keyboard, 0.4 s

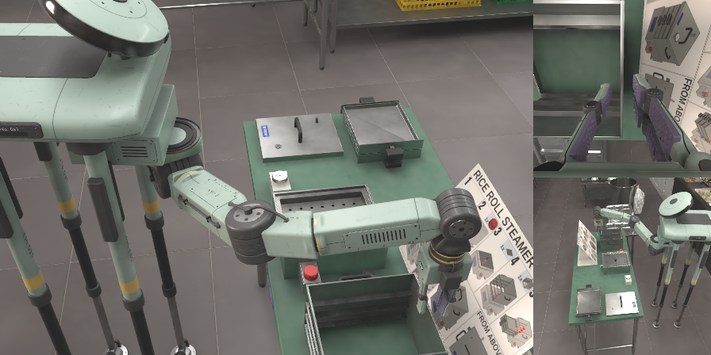R 315 954 717, 0 100 0, 99 0 13, 28. Base. Camera 1125, -1 65 76, 100 1 0

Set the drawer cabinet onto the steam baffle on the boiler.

> f43
